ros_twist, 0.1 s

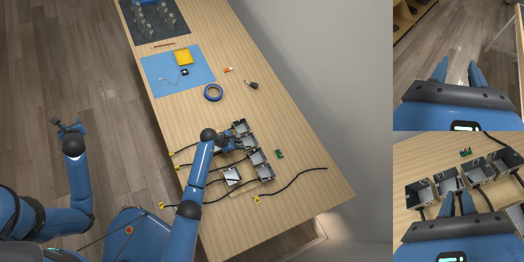R 740 -191 76, 47 -62 -63, -78 -63 3, 22. L 378 506 162, 35 74 -57, 91 -42 0, 48. Base. Camera 278 -146 1048, 38 17 -91, 51 -86 6

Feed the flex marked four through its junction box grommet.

right_twist: {linear: {x: -0.010, y: 0.006, z: 0.068}, angular: {x: 0.00, y: 0.00, z: 0.00}}
right_gripper: {position: 0.022}
left_twist: {linear: {x: 0.000, y: 0.000, z: 0.000}, angular: {x: 0.00, y: 0.00, z: 0.00}}
left_gripper: {position: 0.048}
cmd_vel: {linear: {x: 0.000, y: 0.000}, angular: {z: 0.00}}
